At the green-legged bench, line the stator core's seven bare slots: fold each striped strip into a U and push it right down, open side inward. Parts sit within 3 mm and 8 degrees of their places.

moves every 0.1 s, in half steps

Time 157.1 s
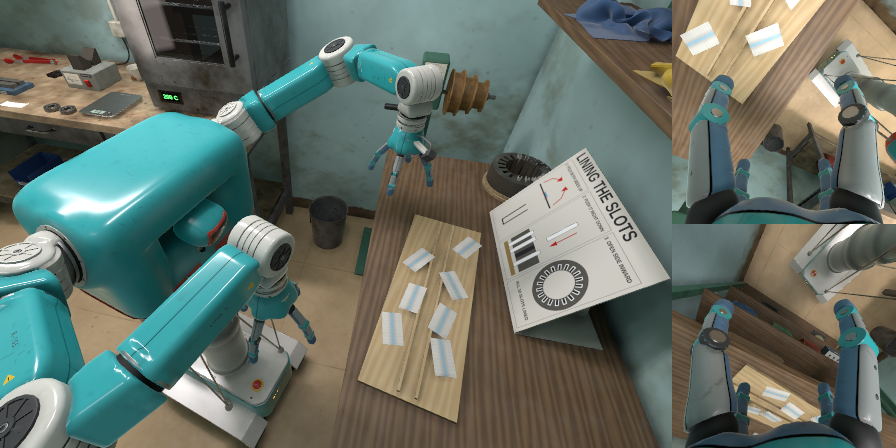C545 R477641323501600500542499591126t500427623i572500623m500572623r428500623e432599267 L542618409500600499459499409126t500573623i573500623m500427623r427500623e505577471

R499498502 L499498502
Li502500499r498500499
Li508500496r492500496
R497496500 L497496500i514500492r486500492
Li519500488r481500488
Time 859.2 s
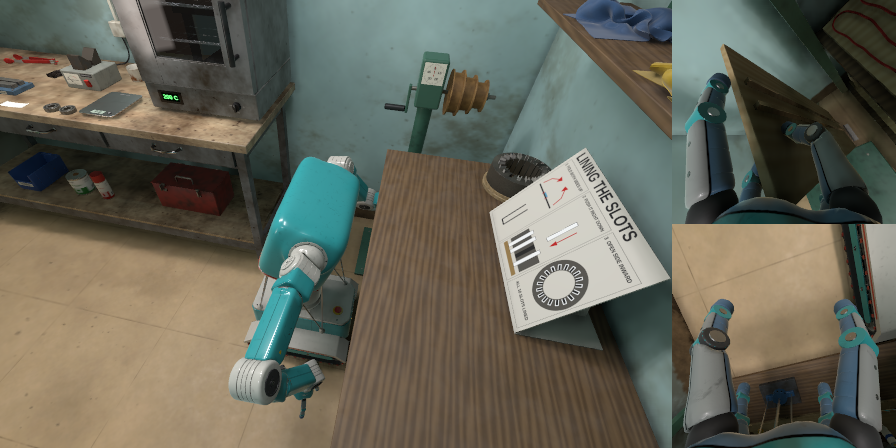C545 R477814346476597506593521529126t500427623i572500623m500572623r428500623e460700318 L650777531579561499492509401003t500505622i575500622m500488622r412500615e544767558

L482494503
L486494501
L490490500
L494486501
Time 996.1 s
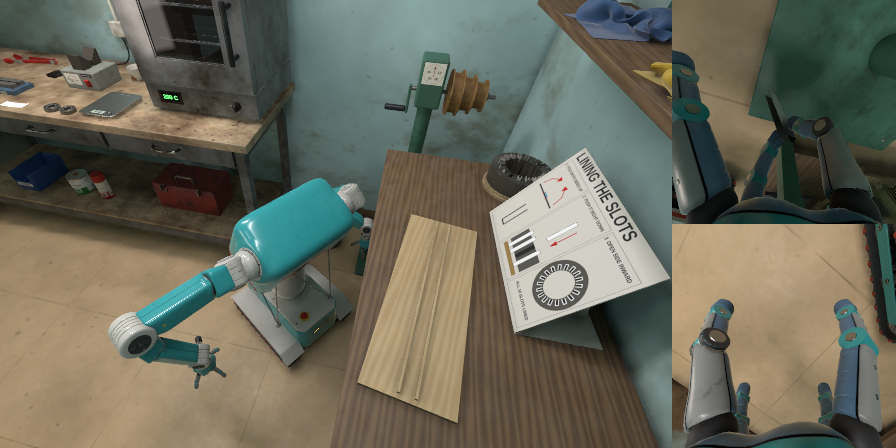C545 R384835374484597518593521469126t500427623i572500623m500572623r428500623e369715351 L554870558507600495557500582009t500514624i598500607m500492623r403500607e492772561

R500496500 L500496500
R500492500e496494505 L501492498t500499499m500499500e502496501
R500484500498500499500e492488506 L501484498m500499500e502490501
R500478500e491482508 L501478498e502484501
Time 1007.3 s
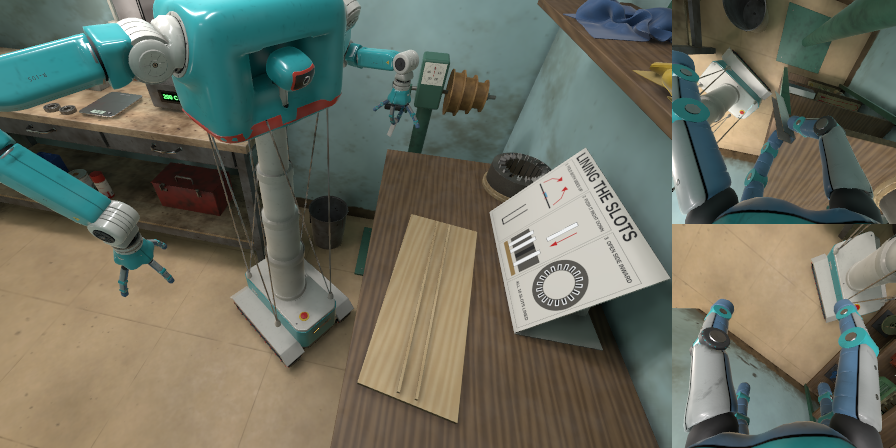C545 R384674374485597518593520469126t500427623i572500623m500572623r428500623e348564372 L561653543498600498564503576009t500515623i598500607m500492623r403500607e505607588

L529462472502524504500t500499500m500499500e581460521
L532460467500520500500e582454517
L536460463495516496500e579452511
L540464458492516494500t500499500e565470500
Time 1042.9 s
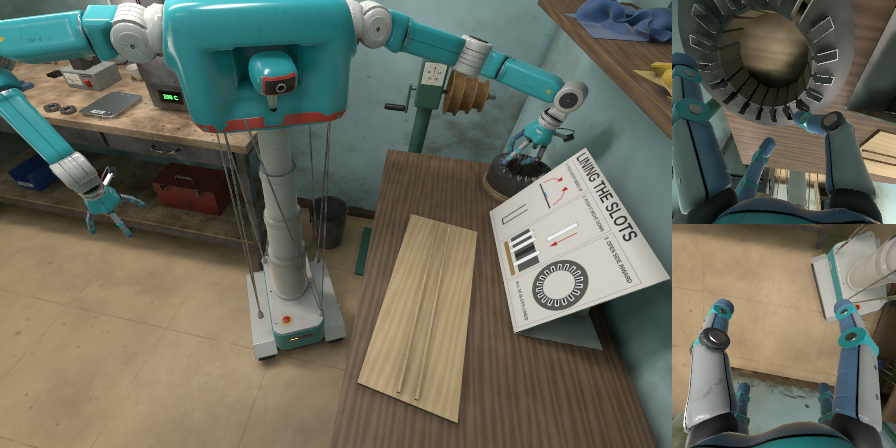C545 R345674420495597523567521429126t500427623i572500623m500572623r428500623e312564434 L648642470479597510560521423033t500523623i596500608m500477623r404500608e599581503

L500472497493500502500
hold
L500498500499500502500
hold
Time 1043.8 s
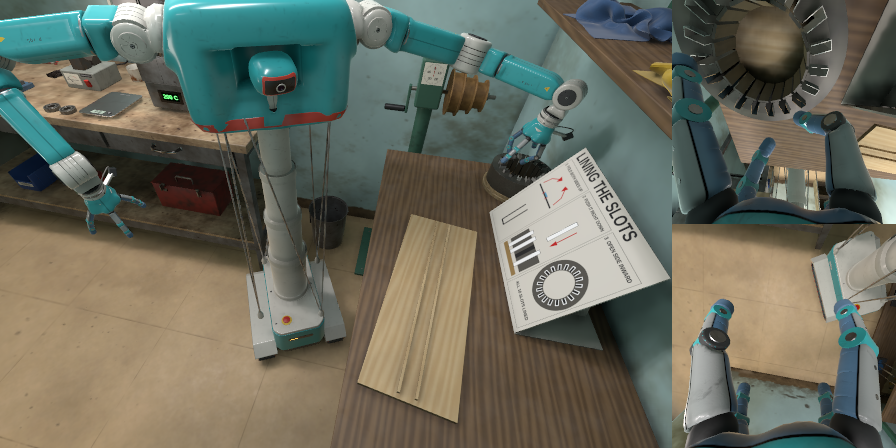C545 R345674420495597523567521429126t500427623i572500623m500572623r428500623e312564434 L645642469479597511560521423033t500523623i596500608m500477623r404500608e598580505

L471528489508500496500
L472526490508500496500
L474526491510500498500
L482526493
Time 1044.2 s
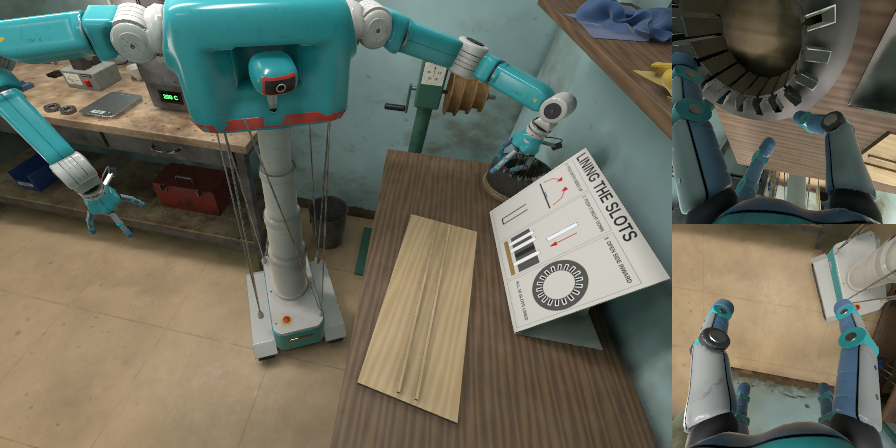C545 R345674420495597523567521429126t500427623i572500623m500572623r428500623e312564434 L640648467481597517561525424033t500523623i596500608m500477623r404500608e597583506

L494524498
L503516503
L505508504
L506500505
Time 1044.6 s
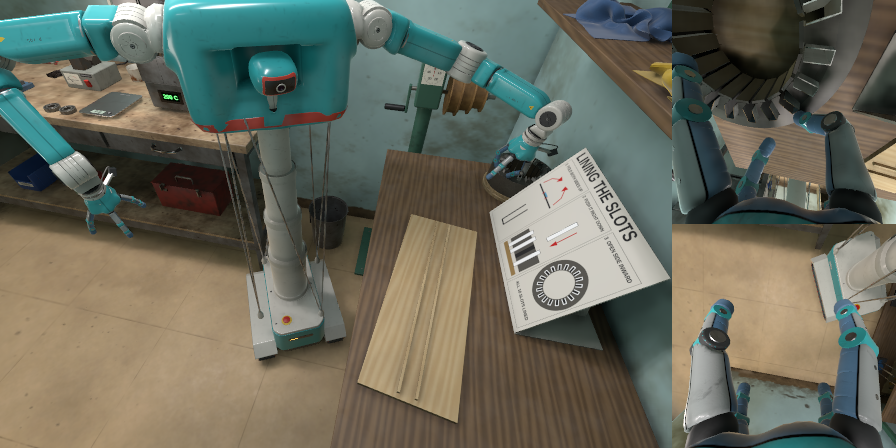C545 R345674420495597523567521429126t500427623i572500623m500572623r428500623e312564434 L639653467481596518561526425033t500523623i596500608m500477623r404500608e597585505

L505498504
L505498504
hold
hold
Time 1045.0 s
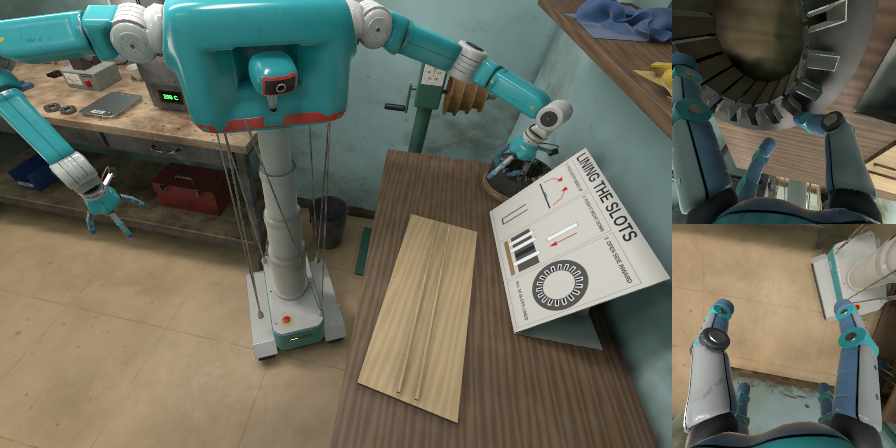C545 R345674420495597523567521429126t500427623i572500623m500572623r428500623e312564434 L640653467481597518560526425033t500523623i596500608m500477623r404500608e597585504

hold
L497496497e496508502
L494492495
L497484497
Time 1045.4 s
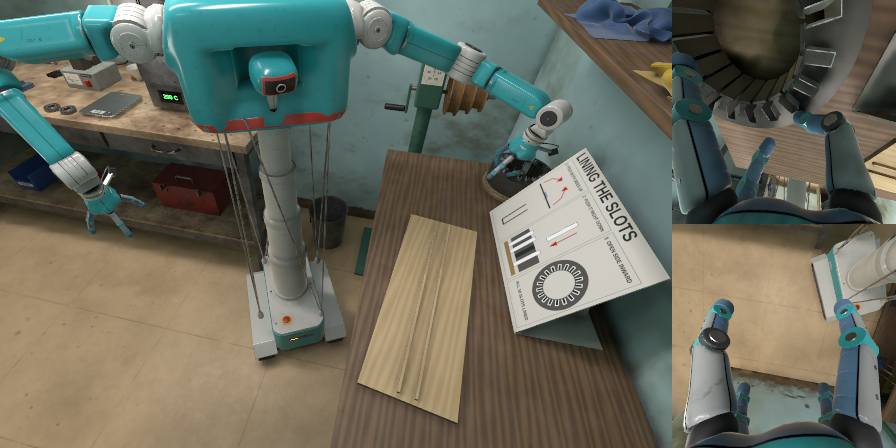C545 R345674420495597523567521429126t500427623i572500623m500572623r428500623e312564434 L640652467481597518561526425033t500523623i596500608m500477623r404500608e597586505

L502476501
L513472506496500502500
L521468509493500502500
L525466510490500502500
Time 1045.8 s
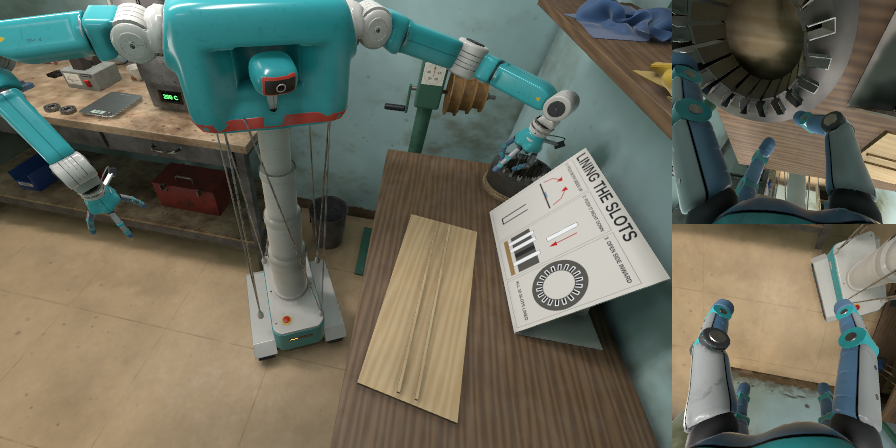C545 R345674420495597523567521429126t500427623i572500623m500572623r428500623e312564434 L643646467480597515560524424033t500523623i596500608m500477623r404500608e598583505

L527468512490500502500
L525468510492500504500
L524470509492500504500
L515480504
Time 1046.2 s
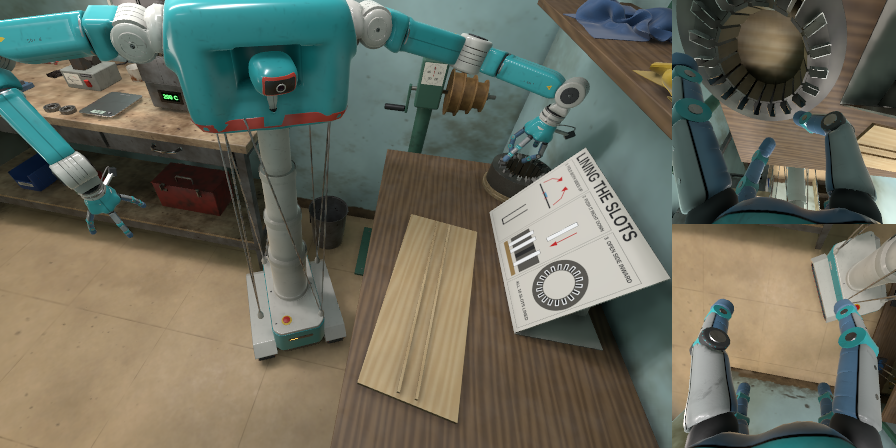C545 R345674420495597523567521429126t500427623i572500623m500572623r428500623e312564434 L648640469478597508560520422033t500523623i596500608m500477623r404500608e599580504

L506492502
hold
hold
hold
L500500500491506492500
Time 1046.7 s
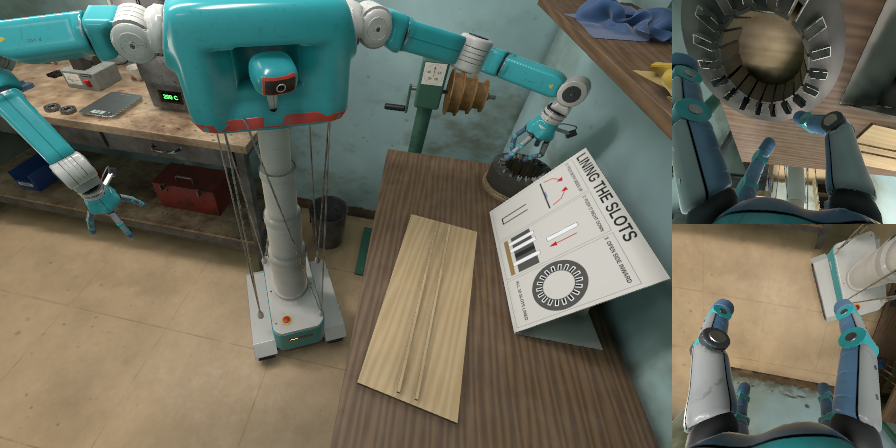C545 R345674420495597523567521429126t500427623i572500623m500572623r428500623e312564434 L648639469478597508560520422033t500523623i596500608m500477623r404500608e599579504

L501502498483514486500
L500502500482516485500
L501502498480516486500
L503504497479516485500
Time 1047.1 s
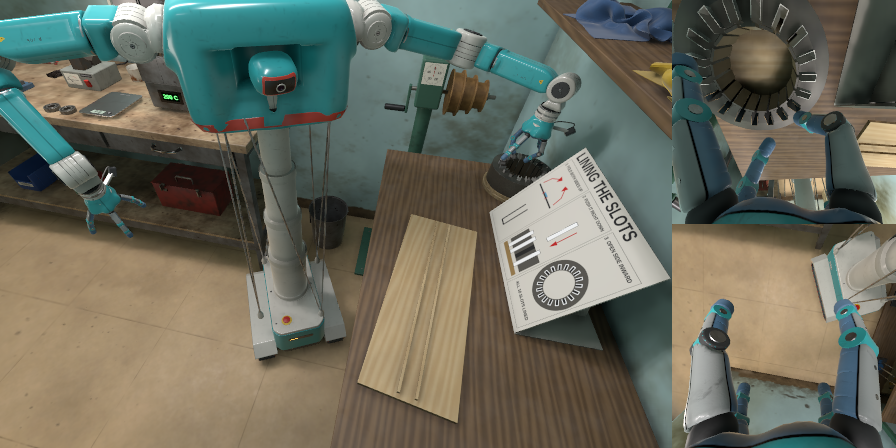C545 R345674420495597523567521429126t500427623i572500623m500572623r428500623e312564434 L649640469489599497552503415033t500523623i596500608m500477623r404500608e597579513

L503506497480516483500
L504512498480516483500
L504520498480516483500e483526530
L505524497482516485500e477532528
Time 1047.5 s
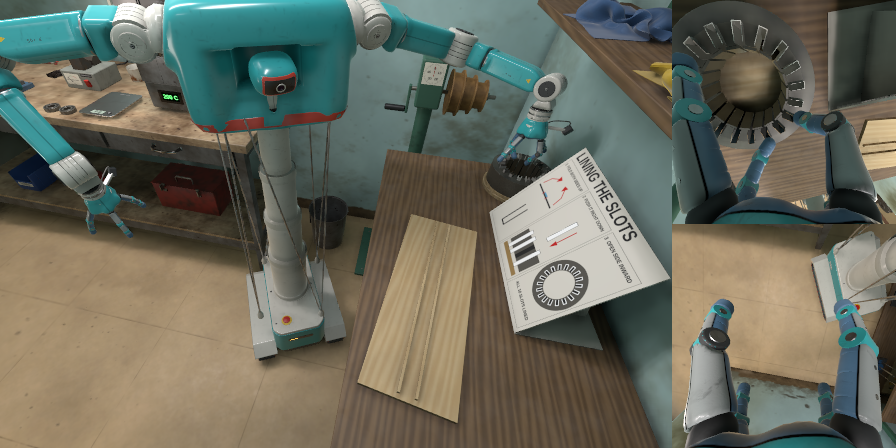C545 R345674420495597523567521429126t500427623i572500623m500572623r428500623e312564434 L650643468500599483541485410033t500523623i596500608m500477623r404500608e593582521

L505526497483516486500
L503528497489510491500
L498532499495504496500
L498526499
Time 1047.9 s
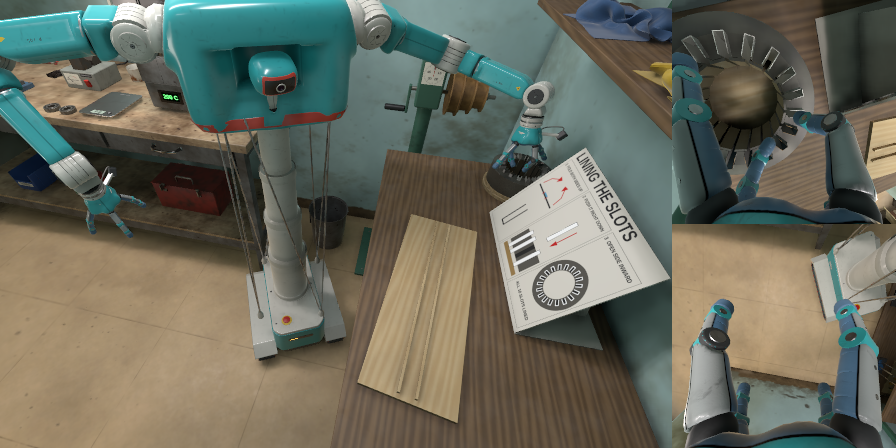C545 R345674420495597523567521429126t500427623i572500623m500572623r428500623e312564434 L651650467506597475532474409033t500523623i596500608m500477623r404500608e591587524

L498518499
L498508499
hold
hold
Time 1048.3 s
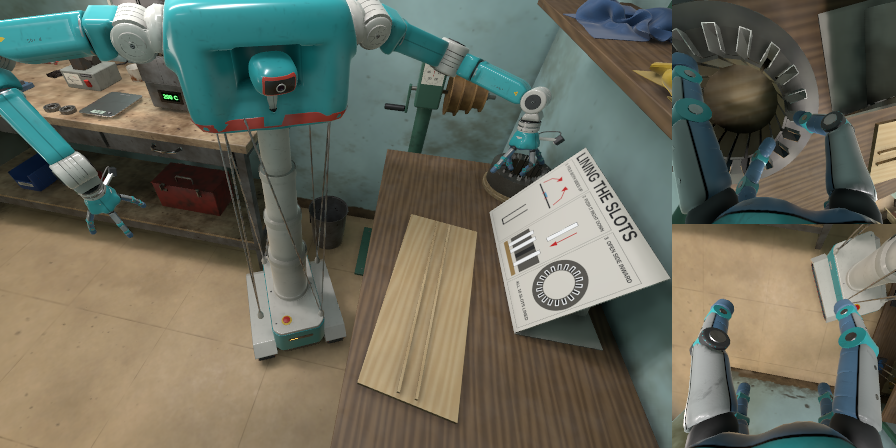C545 R345674420495597523567521429126t500427623i572500623m500572623r428500623e312564434 L651653467506597475532474409033t500523623i596500608m500477623r404500608e590588523

L497502500
L496504502
L494504501
L493500499
